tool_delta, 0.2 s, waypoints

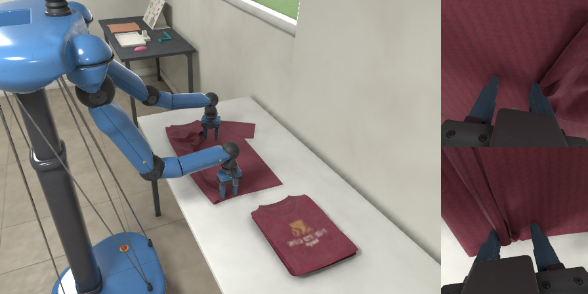R 51 1029 1153, 0 100 0, 91 0 41, 48. L -36 1028 1599, 0 100 0, -99 0 14, 48. Base. Camera 1050, 1 56 83, 100 -2 0

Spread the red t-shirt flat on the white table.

R499498502500500500500 L500499492 B500500500
